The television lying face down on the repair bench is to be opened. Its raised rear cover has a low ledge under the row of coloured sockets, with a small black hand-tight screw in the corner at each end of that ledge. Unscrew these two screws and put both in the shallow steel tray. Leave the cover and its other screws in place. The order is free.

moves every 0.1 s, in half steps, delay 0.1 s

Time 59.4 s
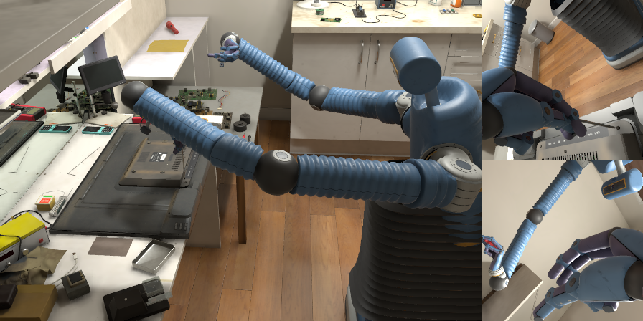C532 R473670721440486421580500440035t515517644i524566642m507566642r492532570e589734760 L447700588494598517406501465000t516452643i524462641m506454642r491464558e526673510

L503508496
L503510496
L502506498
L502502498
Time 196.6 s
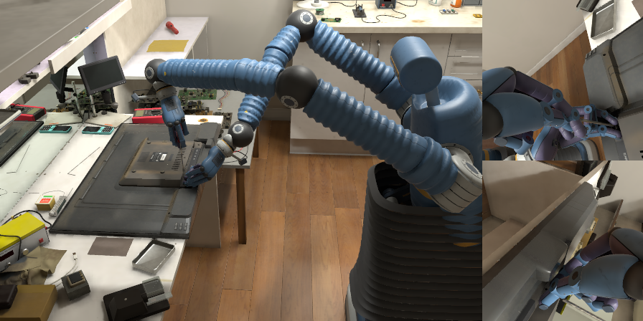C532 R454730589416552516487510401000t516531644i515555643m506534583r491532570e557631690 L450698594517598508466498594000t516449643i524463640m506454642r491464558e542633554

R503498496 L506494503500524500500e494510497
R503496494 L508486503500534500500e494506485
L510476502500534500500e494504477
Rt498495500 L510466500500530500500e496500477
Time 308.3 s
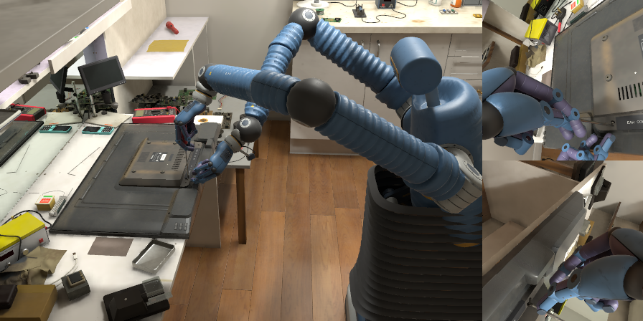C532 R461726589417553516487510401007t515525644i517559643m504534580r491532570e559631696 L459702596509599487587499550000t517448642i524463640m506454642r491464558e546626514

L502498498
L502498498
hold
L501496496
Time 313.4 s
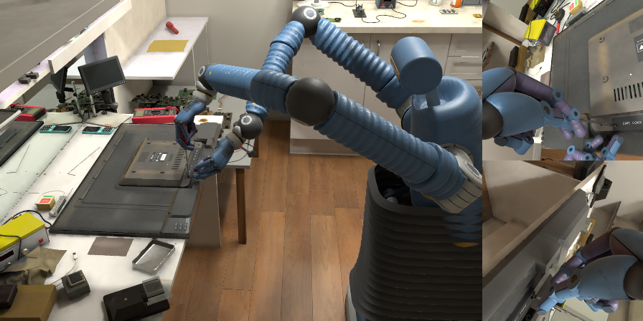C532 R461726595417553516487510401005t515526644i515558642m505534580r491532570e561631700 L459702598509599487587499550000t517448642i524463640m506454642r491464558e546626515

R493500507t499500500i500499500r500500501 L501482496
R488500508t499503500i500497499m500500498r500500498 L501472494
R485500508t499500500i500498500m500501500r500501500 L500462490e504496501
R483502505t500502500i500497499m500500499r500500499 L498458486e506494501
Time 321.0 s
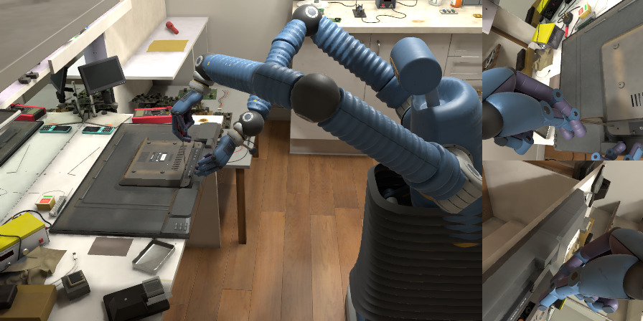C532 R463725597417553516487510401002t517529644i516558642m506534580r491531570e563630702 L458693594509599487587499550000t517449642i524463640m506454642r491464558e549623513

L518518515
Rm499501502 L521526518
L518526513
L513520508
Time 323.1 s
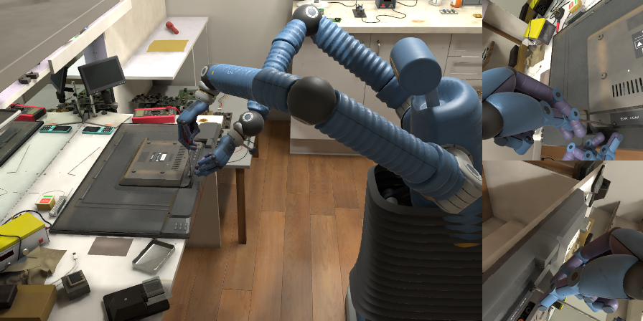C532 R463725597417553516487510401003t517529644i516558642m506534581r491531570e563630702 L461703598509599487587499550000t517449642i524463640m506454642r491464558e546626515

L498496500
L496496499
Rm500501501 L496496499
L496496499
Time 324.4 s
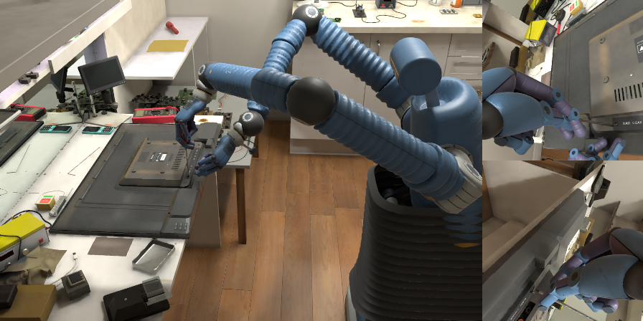C532 R463725597417553516487510401003t517529644i516558642m506534582r491531570e563630702 L459701598509599487587499550000t517449642i524463640m506454642r491464558e547626515

L503470496e501496506
hold
hold
hold
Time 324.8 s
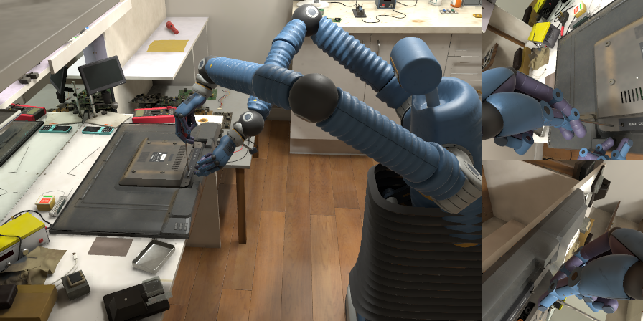C532 R463724597416553516487510401003t517529644i516559642m506534582r491531570e563630702 L460696598509599487587499549000t517449642i524463640m506454642r491464558e548624515

hold
L501472480
L499452459500502500500
L499448435500510500500e515494448
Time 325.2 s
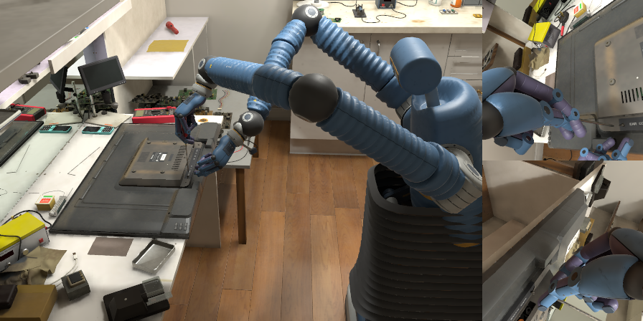C532 R463725597417553516487510401003t517529644i516559642m506534582r491531570e563630702 L459693595509599487587499549000t517449642i524463640m506454642r491464558e549623512

L497464422500518500500e514506427
R500498498 L497476410500522500500e504534401
L496484404500524500500
L495486398500524500500
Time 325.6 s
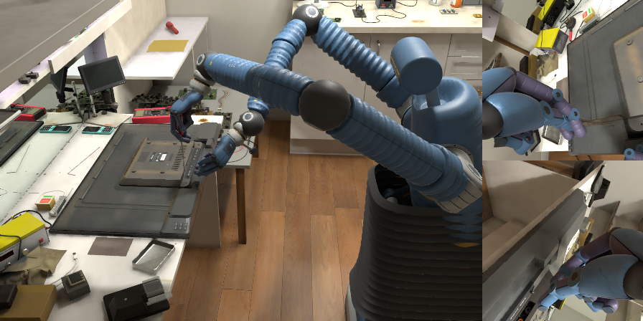C532 R463725597417553516487510401003t517529644i516559642m506534582r491531570e563630702 L458687579507599486593499538000t517449642i524463640m506454642r491464558e553626492

L496482400500524500500
R504494503t499495498 L498482400500524500500e527526413
L498484402500524500500e530526416
L496484402500524500500e532532418
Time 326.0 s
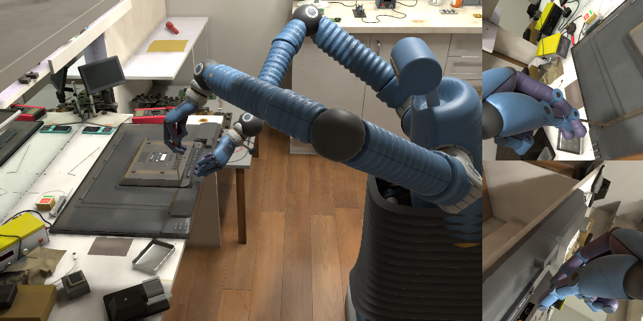C532 R463725597417553516487510401002t517530644i516559642m506534582r491531570e563630703 L457685557505599485598499521000t517449642i524463640m506454642r491464558e560631472

L497486408500522500500e529534426
L498490441500514500500
hold
Rt498494499
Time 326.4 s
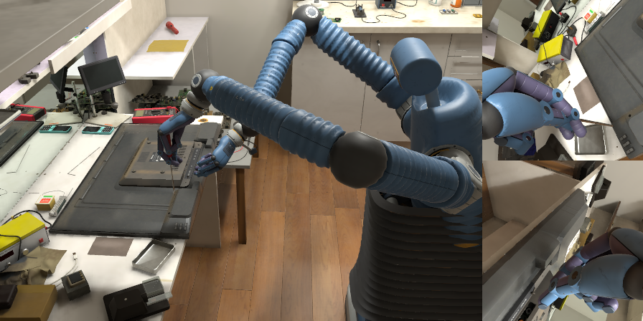C532 R462724597416553516487510401001t517531644i516559642m506535582r491531570e563630703 L456683542503599485600499508000t517449642i524463640m506454642r491464558e565635462

hold
hold
R502496498
Re485532516
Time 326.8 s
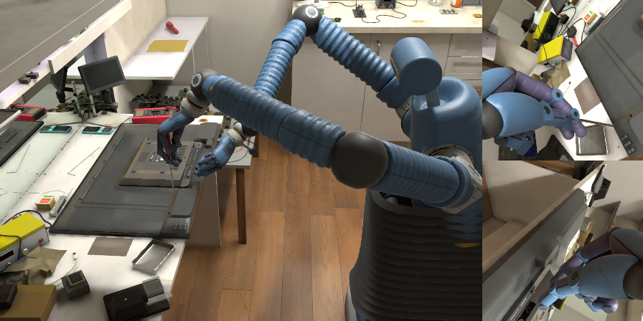C532 R463725597417553516487510401002t517529644i516559642m506535582r491531570e563630702 L456683542503599484600499508000t517449642i524463640m506454642r491464558e565635462

Re481552531
Re478562537 L502496502
Re479560531
Re479564531
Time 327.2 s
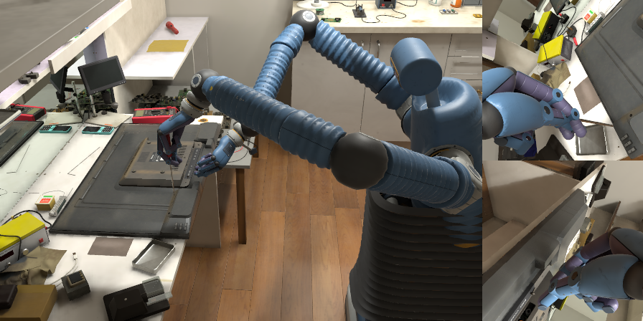C532 R462725597417553516487510401002t517529644i516559642m506535582r491531570e560640710 L456683542503599484600499508000t517449642i524463640m506454642r491464558e565635462

Re479568531
Re479572529
Re481570527
Re482574525
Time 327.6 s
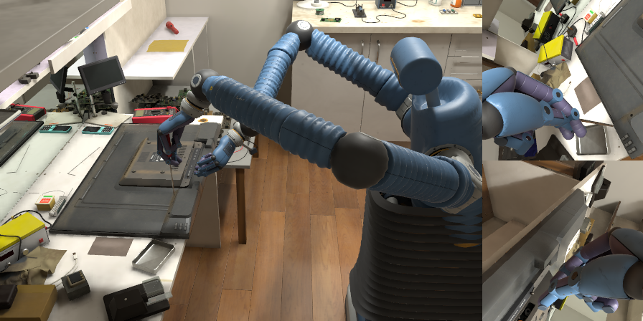C532 R463725597417553516487510401002t517529644i516559642m506535582r491531570e557653717 L456683542503599484600499508000t517449642i524463640m506454642r491464558e565635462

Re482574521
Re484578524 L504496503
Re485578520
Re485580516 Le491506505
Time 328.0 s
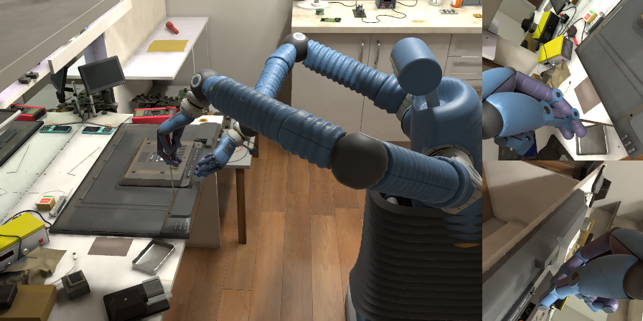C532 R463725597417553516487510401002t517529644i516559642m506535582r491531570e555667722 L456683542503599484600499508000t517449642i524463640m506454642r491464558e565635462

Re486578512
Re487580508
Re488582508
Re489584504
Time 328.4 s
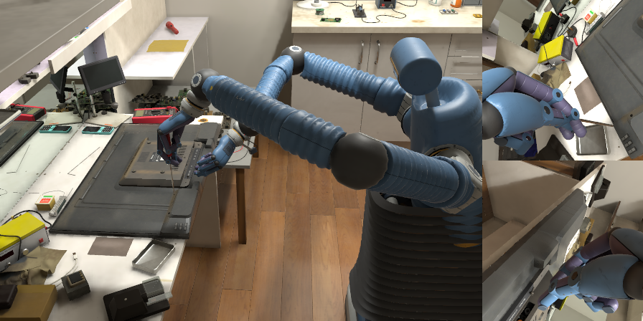C532 R463725596417553516487510401002t517529644i516559642m506535582r491531570e552682725 L456683542503599484600499509000t517449642i524463640m506454642r491464558e565635462

Re490584500
Re490584496
Re493584495
Re495584495
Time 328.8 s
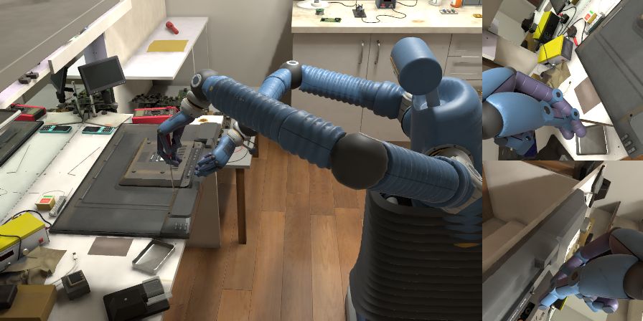C532 R463725597417553516487510401002t517529644i516559642m506535582r491531570e551698725 L456683542503599484600499508000t517449642i524463640m506454642r491464558e565635462

Rt498496499i499499500e494580489
R498496502499500492500t498494499i499501500e492548485
R490490500499500482500
R488484500498500473500
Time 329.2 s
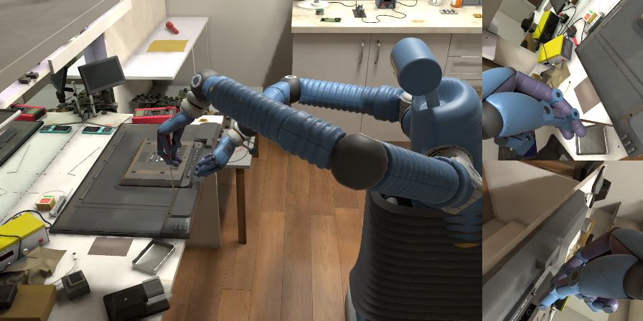C532 R462725597419556516488511401003t517529644i515559642m506535582r491531570e550706723 L456683542503599484600498508000t517449642i524463640m506454642r491464558e565635462

R488490498499500471500
R486490498499500471500t499495499
R486490500498500473500
R488488502499498471500
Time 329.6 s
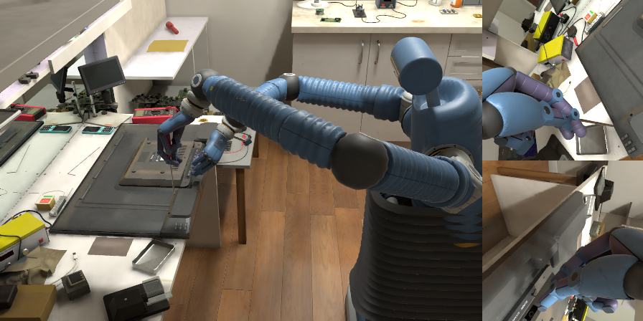C532 R459724596432572516490512401004t517528644i515560642m506535582r491531570e547702718 L456683542503599484600499509000t517449642i524463640m506454642r491464558e565635462

R488490502499500469500
R486490502499500467500
R486492502499500467500
R486492502499500467500
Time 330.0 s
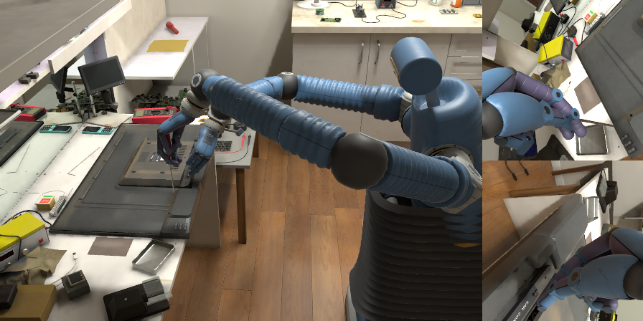C532 R457724596449585515494514401004t517528644i515560642m506535582r491531570e544699712 L456683542503599484600499509000t517449642i524463640m506454642r491464558e565635462

R486492502499500467500e481492456
R486494502501500470500
R488496502501500470500
R489498502499500467500
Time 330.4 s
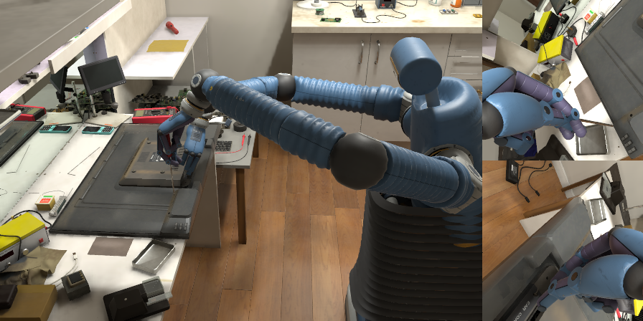C532 R455723596470594515497515401004t517528644i515560642m506535582r491531570e541697704 L456683542503599484600499509000t517449642i524463640m506454642r491464558e565635462

R489498502499500467500
R489498502501502470500
R492498501501500470500
R494500501500500478500
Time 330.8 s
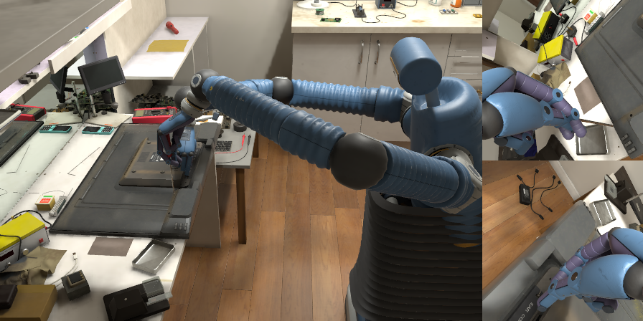C532 R454724596493599516500516401004t517528644i515560642m506535582r491531570e537697694 L456683542503599484600499509000t517449642i524463640m506454642r491464558e565635462

R498504502
hold
R504498503
hold
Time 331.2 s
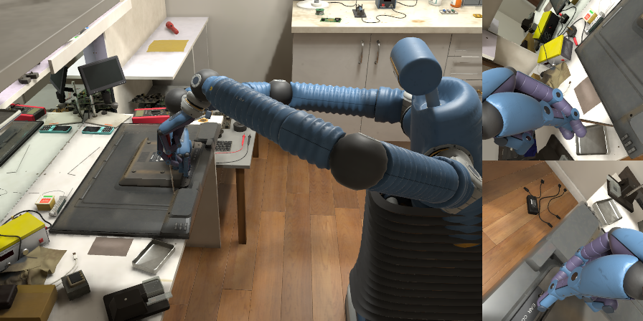C532 R453725596500599515502515401004t517528644i515560642m506535582r491531570e537698692 L456683542503599484600499508000t517449642i524463640m506454642r491464558e565635462

hold
hold
R499504504492500501500
R499508508484500501500e504528515
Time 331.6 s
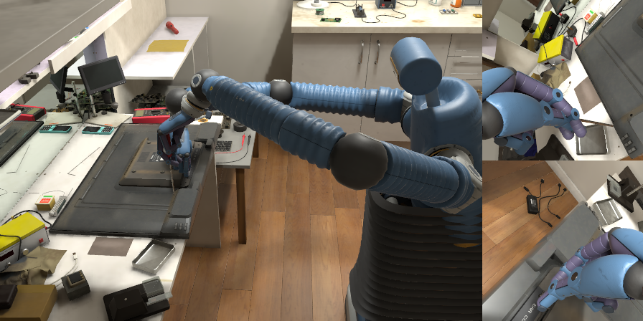C532 R453726596500599514502514401004t517528644i515560642m506535582r491531570e537699692 L456683542503599484600499509000t517449642i524463640m506454642r491464558e565635462

R501512508
R501508504
R502506500498500500500
R502504500
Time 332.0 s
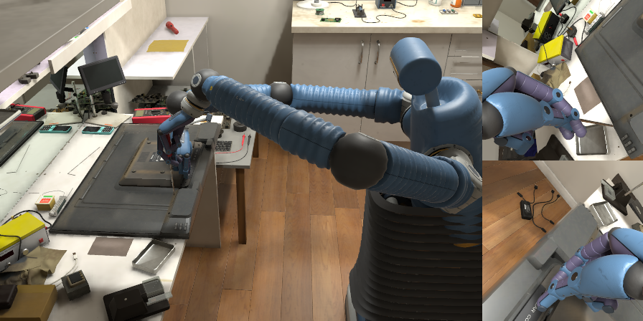C532 R453728596499600508502508400004t517528644i515560642m506535582r491531570e538702695 L456683542503599484600499509000t517449642i524463640m506454642r491464558e565635462

R502502502
R502500502
hold
R504498501
hold
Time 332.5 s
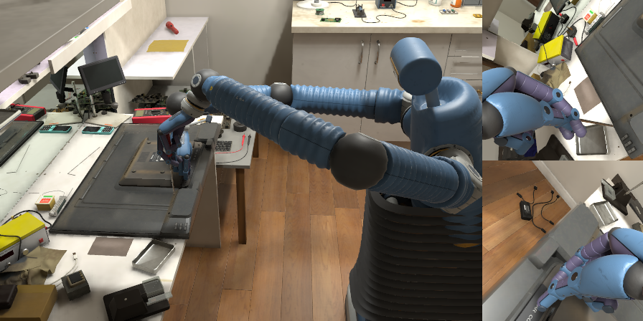C532 R453729597500600508502508400004t517528644i515559642m506535582r491531570e538703695 L456683542503599484600499508000t517449642i524463640m506454642r491464558e565635462

R502498502
R502498502
hold
Ri500500501
hold
R502500502
Ri500501500
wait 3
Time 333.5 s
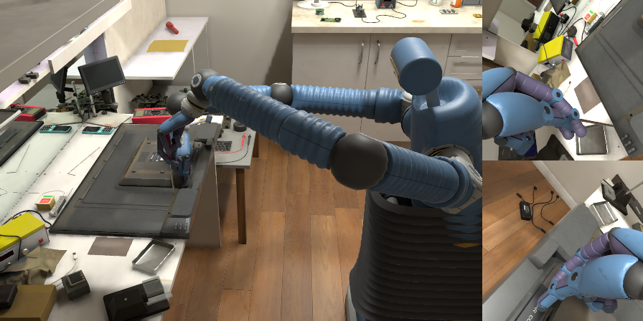C532 R453729596500600507502507400004t517528644i515559642m506535582r491531570e538703695 L456683542503599484600499508000t517449642i524463640m506454642r491464558e565635462

Rt499502499i500500501
Rt499505498i500496500
Rt499505498
Rt498505498i500495500
Rt498500499i500496500m500499500
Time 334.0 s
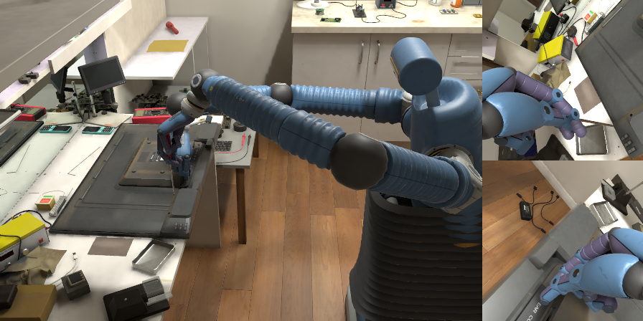C532 R453729596500600507502507400000t517537643i515556642m506535582r491531570e538703695 L456683542503599484600499508000t517449642i524463640m506454642r491464558e565635462

Ri500496500m500499499
Ri500495500
Rt499502499i500498499
Rt498504499i500497498m500500496r500501498
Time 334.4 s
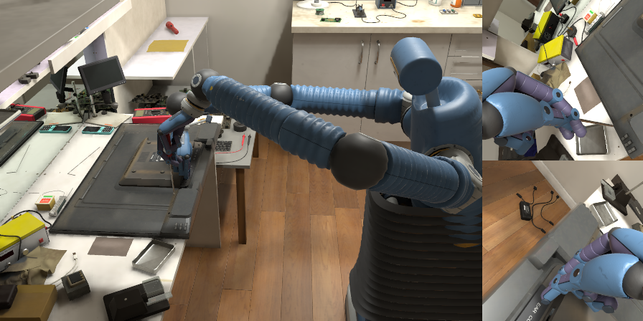C532 R453729596500600507502507400000t517537643i515554643m506535582r491531570e538703695 L456683542503599484600499508000t517449642i524463640m506454642r491464558e565635462

Rr500501497
Rt499504500m500500496r500501496
Rm500500496
hold
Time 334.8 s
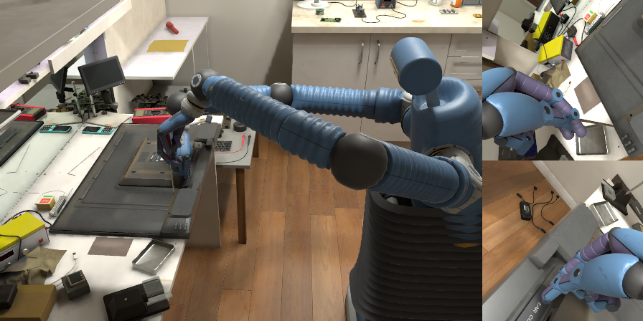C532 R453729596500600507502507400000t516538643i515555642m506535580r491532566e538703695 L456683542503599484600499508000t517449642i524463640m506454642r491464558e565635462

hold
R502498502
R502496502
R504494503
R504490503
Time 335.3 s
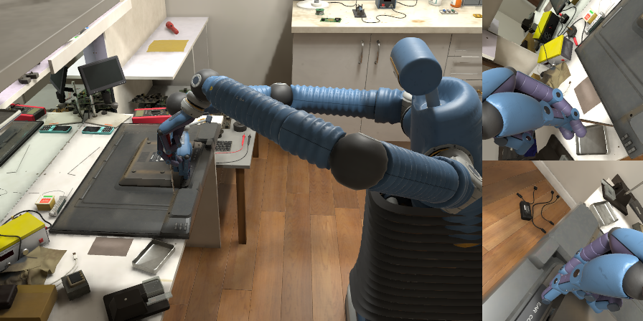C532 R453729597500600508502508400000t516538643i515555642m506535580r491532566e538703695 L456683542503599484600499508000t517449642i524463640m506454642r491464558e565635462

R502488502
R502488500
hold
hold
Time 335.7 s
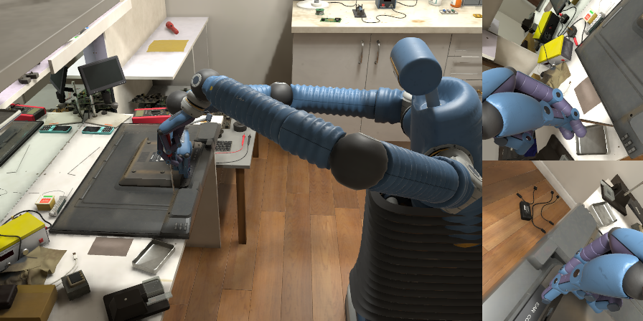C532 R453728597500600508502508400000t516538643i515555642m506535580r491532566e538702695 L456683542503599484600499509000t517449642i524463640m506454642r491464558e565635462

R502496502
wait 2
R502484498 L503490468500506500500
R503474494 L503484436500512500500e521522457
R501466484 L504482415500514502500e529526446
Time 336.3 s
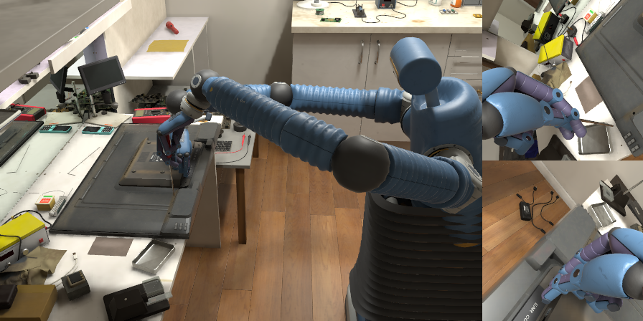C532 R453726596500600508502508400000t516538643i515555642m506535580r491532566e537701694 L456682535502599484600498504000t517449642i524463640m506454642r491464558e568637457

R500466478 L506482418500514502500e529526450
R498468465501502504500 L503482419500516500500e524530453
R496474453501502508500 L503482421500516500500e523530457
R494480438500502512500 L503482421500514500500
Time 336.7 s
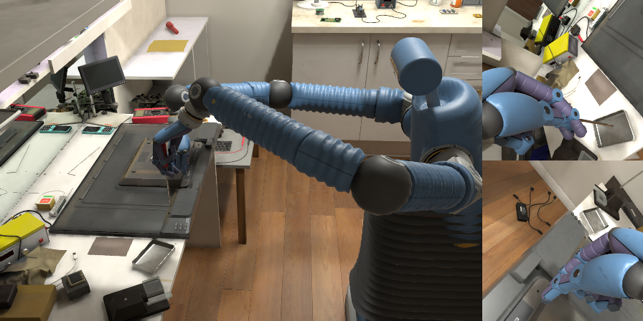C532 R452720589497600508501508400000t516538643i515555642m506535580r491532566e536697688 L457679518500599484600499493000t517449642i524463640m506454642r491464558e575642446

R492488428500504512500e487490443 L503482419500514500500e515546458
R491492421500504512500e488488437 L503480419500514500500e511556459
R491494419500502512500e489492433 L503480419500514500500e514548464
R493498418498502512500e489498431 L503482419498514500500e517534470
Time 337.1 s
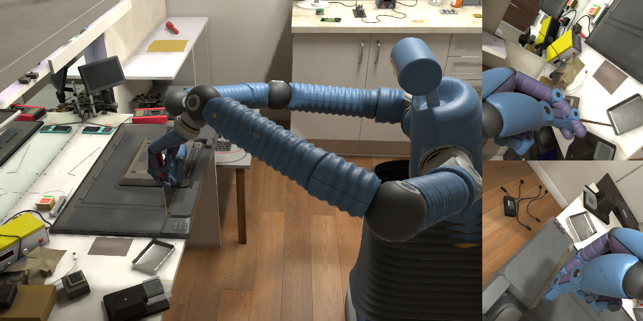C532 R449719572489599509498508400000t516538643i515555642m506535580r491532566e534694677 L457676501498599485599499483000t517449642i524463640m506454642r491464558e580651437

R491496419500504512500e492496428 L503480421498514500500e519526473
R491494419500504512500e492494424 L503480421500514500500e518524475
R491496417500502512500e495496422 L503480419500514500500e518524477
R491500417500502512500e497488422 L503482419500514500500e513526480
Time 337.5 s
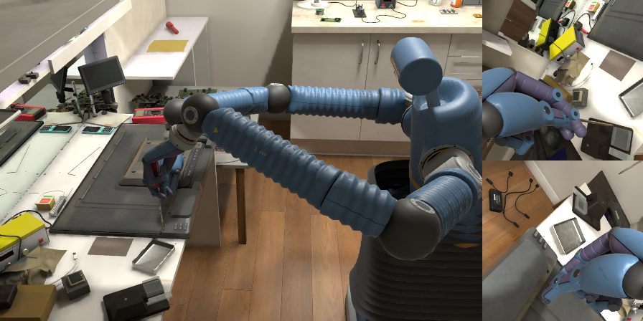C532 R447719555482598509495508400000t516538643i515555642m506535580r491532566e533691664 L457673484497599485596499473000t517449642i524463640m506454642r491464558e586656431

R491498417500502512500e501468423 L501482421500514502500e513524482
R493494418500504512500e505454422 L503482421500514502500e509518485
R491494419500504512500e508464416 L503480421498514500500e508518487
R491494419500502512500e509484408 L503478419498514500500e506516491
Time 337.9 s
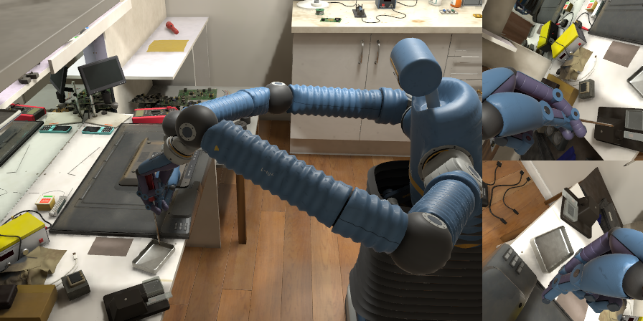C532 R444719537474596510492508401000t516538643i515555642m506535580r491532566e534682650 L457670467495599485593499463000t517449642i524463640m506454642r491464558e589659427

R491500419500502512500e510500402 L501482421500514500500e503514494
R491502419500504512500e512508401 L501484421500514500500e501512496
R492504424500504512500e514510403 L503480419500514500500
R495514432500502512500e515516411 L503478419498514502500
